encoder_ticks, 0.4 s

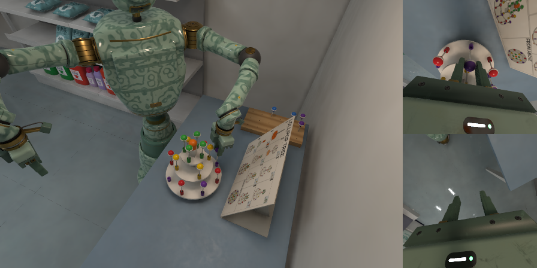R joints 127 58 -123 81 142 -106 118, 498 -428 304, 0 2 -100, 92 40 1, 45. L joints 94 34 -102 82 122 -87 -18, 530 179 153, -1 -11 -99, 100 0 -1, 26. Torso joints 398. Base. Camera 1037 -93 892, -62 24 -74, 35 94 1
3493,2705,643,2968,3660,842,3390,45,3121,2437,882,2986,3435,1060,1844,26,398,0,0,2048

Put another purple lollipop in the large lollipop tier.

3493,2705,643,2968,3660,842,3390,45,3117,2440,883,2987,3428,1065,1840,23,398,0,0,2048
